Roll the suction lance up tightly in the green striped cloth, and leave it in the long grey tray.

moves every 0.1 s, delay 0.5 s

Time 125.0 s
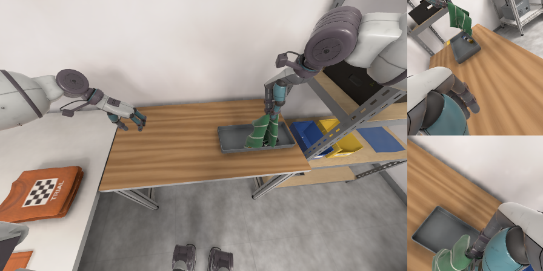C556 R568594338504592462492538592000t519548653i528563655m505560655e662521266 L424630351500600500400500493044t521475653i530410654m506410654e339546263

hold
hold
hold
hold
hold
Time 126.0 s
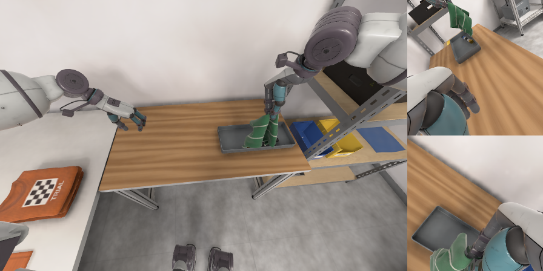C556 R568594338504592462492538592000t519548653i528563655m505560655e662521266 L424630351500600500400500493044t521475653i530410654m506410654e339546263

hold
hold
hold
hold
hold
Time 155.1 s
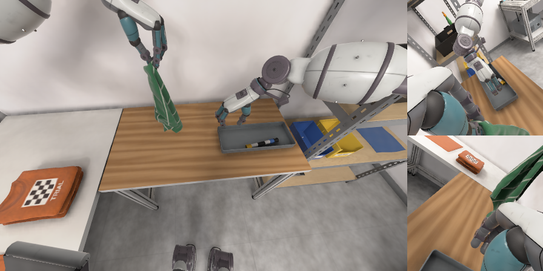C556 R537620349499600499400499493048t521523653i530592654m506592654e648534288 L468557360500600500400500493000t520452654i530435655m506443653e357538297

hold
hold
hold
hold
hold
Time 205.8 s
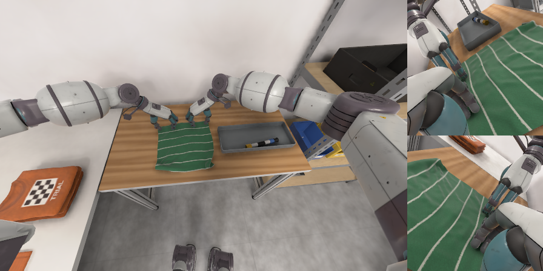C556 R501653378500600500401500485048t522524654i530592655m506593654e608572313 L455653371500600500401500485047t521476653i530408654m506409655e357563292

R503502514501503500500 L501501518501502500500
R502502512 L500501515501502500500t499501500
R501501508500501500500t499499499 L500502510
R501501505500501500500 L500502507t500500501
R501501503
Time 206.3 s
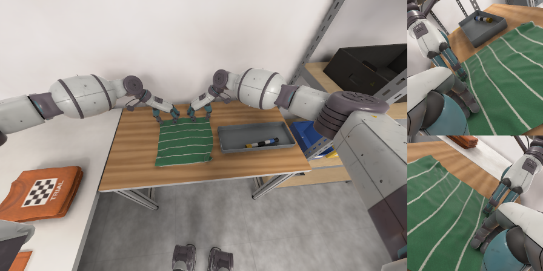C556 R502653386500600500401500489048t521523654i530592655m506592654e604573314 L456653382500600500401500490047t522476653i530408654m505407654e363567298

Rt501500500i500500501 Lt500499500m501500500
R500501501t501503500
Rt501507500i500498500m500498500
Rt501509499i500496499m500497499
R500497500t501505500m500497500 L500499500t499499500
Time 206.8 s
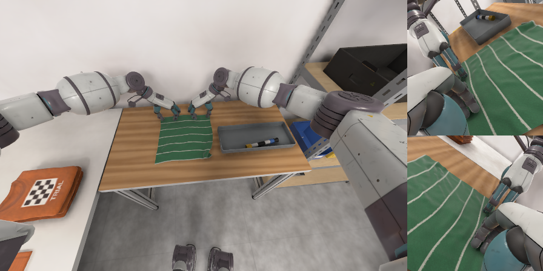C556 R503653390500600500400500492049t520523653i530592654m506592654e602573315 L456653387500600500400500492048t522477653i530408654m505407654e367568302

R500489500i500498500 L500495500
R502476500500501500500t500504500i500497500m500497500 L499488500
R506464497500504500500t500510498i500493499m500495499e516478500 L499480499m499500500
R515464491499510499500t499498500i500501500m500499500 L499477495t500501500
R515478491499509499500t499498501i500500501m500498501 L500484494
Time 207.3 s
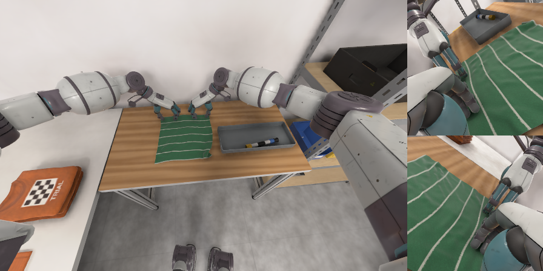C556 R503653390500600500400500492040t522530652i530590654m506590654e602573315 L456653387500600500400500492048t522476653i530408654m506407654e367568302

Rt500497501i500502501m500501501 L500494496
R500501500499501500500t500497501i500502501 L500500500499501500500
Rt500500501i500498500m500499500 L499501502
Rt500503500
Rt500501500i500499500m500499500
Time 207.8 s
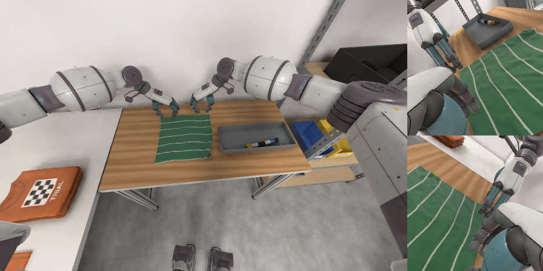C556 R507639388502600500400502501031t521534652i530586654m506586654e609565314 L456645386500600501400500492048t521476653i530408654m506407654e365566301

Ri500499500m500499500
R505499497500503500500i500499500 L500499497
R511499494499507499500 L499500494
R521497489498513498500 L498499488
R530495483498519497500 L497497482
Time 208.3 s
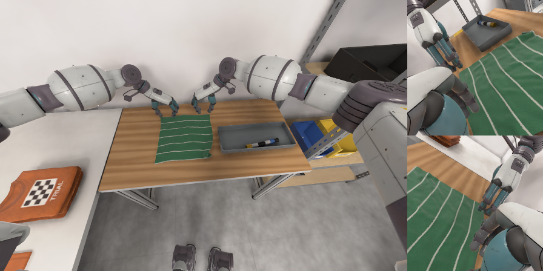C556 R508639387502600499400502503032t521533653i530585655m506585655e612564313 L456645385500600500400500492048t521476653i530408654m505407654e365565300

R539493478498523497500e544476477 L497496475
R542492475497526497500 L496495470
R544492475496527496500 L496496467
R544493475496527496500 L495496466e483490479
R544493476497527496500 L495497466e484489479
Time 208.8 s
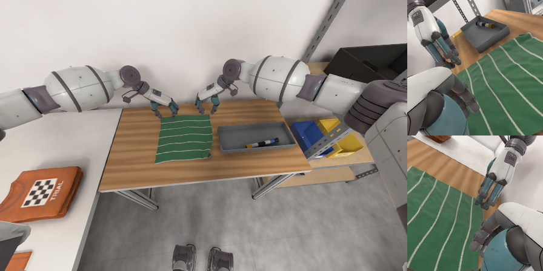C556 R514638384504600497401504516032t521532653i530584655m506584655e617562310 L455644382500600500400500493048t521476653i530408654m505407654e363564299

R544494475496527496500 L495496466e484489478
R544493475496527496500 L495496465
R544493476496527496500 L495495465
R544494476497526495500e525491469 L495495466
R544497477496525495500e523491470 L496495467
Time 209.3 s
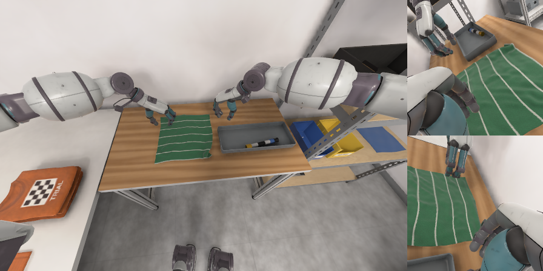C556 R535634372507599490419512558032t521532653i530584655m506584655e638551297 L453642367500600501400500492048t521476653i530408654m505407654e355561289

R541501479497521496500e520496471 L495496466
R536506482497516497500e517499474 L495496466
R531510485498510498500e513501478 L495496467
R529514487499506498500e512502479 L496496468
R527517489499503499500 L496497471
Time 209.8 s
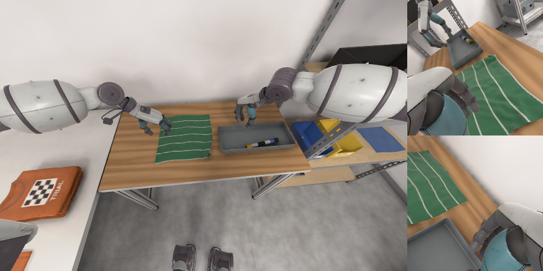C556 R558631359507598481455520587032t521532653i530584655m506584655e654545280 L451640350500600501400500492048t521476653i530408654m505407654e347556278

R525519489 L497497476
R522517491 L497498483
R517513494 L498499489
R510508497 L499499494
hold
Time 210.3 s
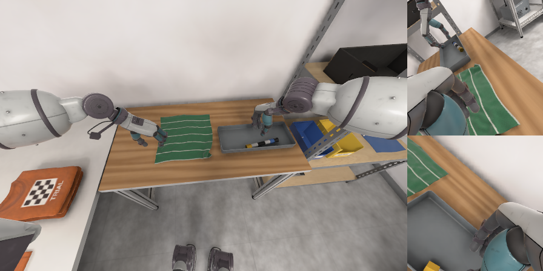C556 R575635351506597477476524594032t521532653i530584655m506584655e663544267 L448637333500600501400500492048t521476653i530408654m505407654e341551266

L500500500
hold
hold
R499506499
R499512499
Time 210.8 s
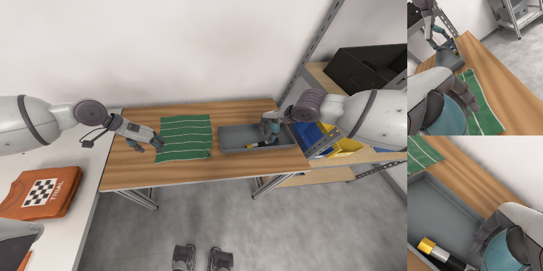C556 R583642347506597476476525594032t521532653i530584655m506584655e666546259 L447636326500600500400500492048t521476653i530408654m505407654e338548260

R498517499501500500500
R498516500e498505503
R497514500504500501500e500505499
R498509503508500502500e502506493
R498506504511500502500e505508487
R499502506513500503500e505508486
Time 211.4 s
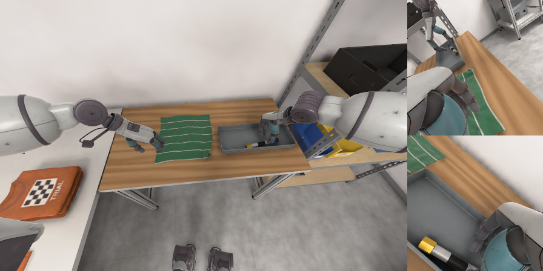C556 R583644347506597476476525594032t521532653i530584655m506584655e666548260 L447637326500600500400500493048t521476653i530408654m505407654e338548260

R499503505513500503500
R499503505511500503500t501502500
R499504504507500502500
hold
hold
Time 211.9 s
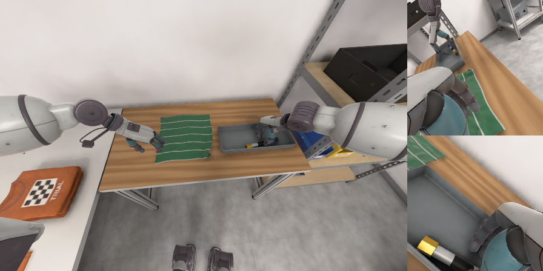C556 R582650349504599485476515596032t521531653i530584655m506584655e666551258 L447637326500600500400500493048t521476653i530408654m505407654e339548260

hold
hold
hold
hold
R500500499500497500500
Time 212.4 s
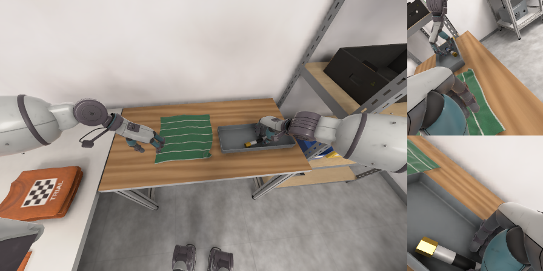C556 R581651351500600500476500597032t521532653i530584655m506584655e668554253 L447636326500600500400500493048t521476653i530408654m505407654e338548260

R499500497501491500500
R499501495501489500500
R498502494500492501500
R498503495
R499503497
R500504499
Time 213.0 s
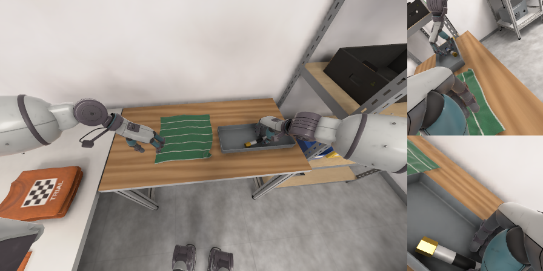C556 R581651351500600500475500597032t522532653i530584655m506584655e668554253 L447637326500600500400500493048t521476653i530408654m505407654e338548260

R500504500
R500500500
hold
Rt500499500
hold
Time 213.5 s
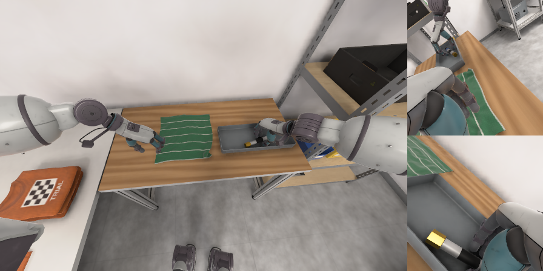C556 R580652349500600501464499593032t522532653i530584655m506584655e669553251 L447636326500600500400500493048t521476653i530408654m505407654e338548260

hold
hold
Rt500501500i500499500m500499500
Rt500504500i500496500m500496500
Rt500505500i500495500m500495500
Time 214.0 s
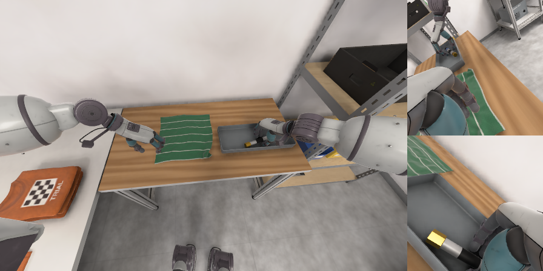C556 R580652349500600500464499593032t522532653i530584655m506584655e669553251 L447636326500600500400500493048t521476653i530408654m505407654e338548260

Rt500505500i500495500m500495500
R500501500t500505500i500495500m500495500
Rt500504500i500495500m500495500
Rt500505500i500495500m500495500
Rt500505500i500494500m500495500
Rt500503499i500498499m500499499
R500501500t500508497i500496498m500498498
Rt501512496i500494497m500497498
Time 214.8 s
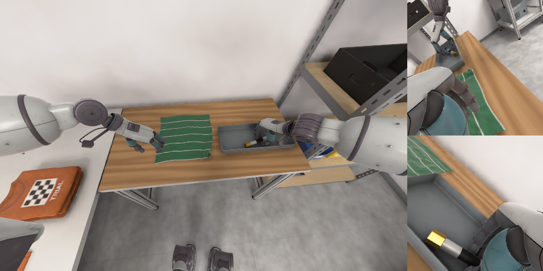C556 R580652349500600500464499593021t522537653i530578655m506578655e669553251 L447636326500600500400500493048t521476653i530408654m505407654e338548260

hold
Rt501512497i500493498
hold
hold
R500492502
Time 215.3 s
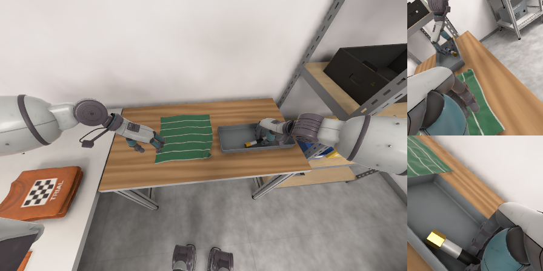C556 R580652349500600500464499593015t522539654i530575655m506575654e669553251 L447637326500600500400500493048t521476653i530408654m505407654e338548260

R499483504
R496470507
R490463510500501500500
R476468514500502499500e492491522
R461481517500504499500e484499537
R451493519499504500500e478506546
R448498520500505500500e474511547
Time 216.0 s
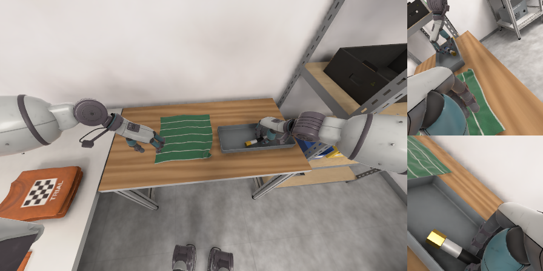C556 R580649349500600501464499593014t522540653i530575654m506575654e669552251 L447636326500600500400500493048t521476653i530408654m505407654e338548260

R449501518500505500500e471512547
R449499518501505500500e468512546
R449500517500504500500e465513545
R448500518500504500500e463512543
R449501518500505500500e461511542
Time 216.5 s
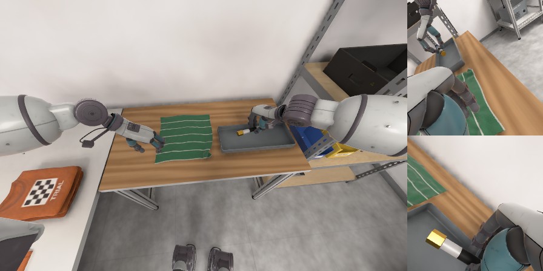C556 R567637356500600500468500595014t522540653i530575654m506575654e664550263 L447637326500600500400500493048t521476653i530408654m505407654e338548260

R449501518501505500500e459511540
R449501517501505500500e457511538
R449499518501505500500e455509535
R449500517500505500500e453509533
R449500518500504500500e452509531
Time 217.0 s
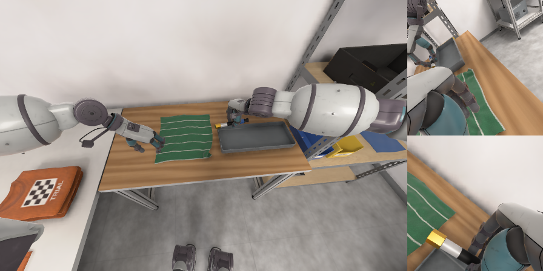C556 R541637366500600500476500597014t522540653i530575654m506575654e647556287 L447636326500600500400500493048t521476653i530408654m505407654e338548260

R449502517500504499500e451509529
R450502518501504500500e450508526
R454504516501504500500e454507521
R460508514501503500500e458509516
R466512512e464510512
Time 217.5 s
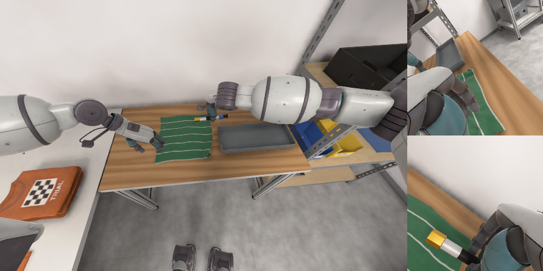C556 R515637375500600500485500599014t522540653i530575654m506575654e626561305 L447636326500600500400500493048t521476653i530408654m505407654e338548260

R471514512e469510508
R478514509e476510505
R484510507e483507503
R492506503
hold
